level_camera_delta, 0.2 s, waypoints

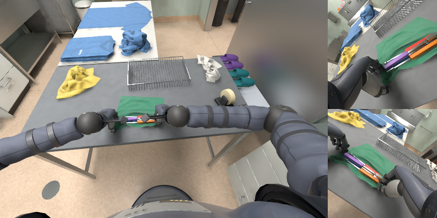R -29 560 329, -20 98 -4, -21 0 98, 0, tips 16 42 125, 21 53 126, 4 47 125, -13 47 121, -28 49 109. L -234 582 324, 0 100 -1, 11 -1 -99, 46, tips 15 -16 124, 21 -77 125, 4 -77 125, -13 -78 122, -28 -79 110. Base. Head -6 54. Camera 1438, 0 81 58, 100 0 0

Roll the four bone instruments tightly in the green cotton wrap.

R500500499500501499500t502524490i499486494m501493497r500501500l500501500 L500501500500501500491t500495500i500504500m500505500r500506500l500503500 B500500500 E499500
